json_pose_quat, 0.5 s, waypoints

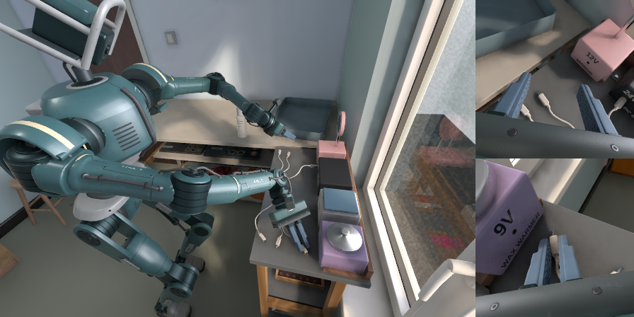R 607 -129 17, 41 -64 -65, -84 -54 0, 11. L 569 336 123, 63 39 -67, 54 -84 1, 60. Base. Camera 537 -511 620, -19 78 -59, 98 16 -10
{"right": {"position": [0.607, -0.129, 0.017], "rotation": [0.199, 0.798, -0.435, 0.366], "gripper": 0.011}, "left": {"position": [0.569, 0.336, 0.123], "rotation": [0.109, -0.876, -0.258, -0.392], "gripper": 0.060}, "base": [0.000, 0.000, 0.000]}

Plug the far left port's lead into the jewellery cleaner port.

{"right": {"position": [0.605, -0.126, 0.022], "rotation": [0.192, 0.806, -0.421, 0.370], "gripper": 0.006}}
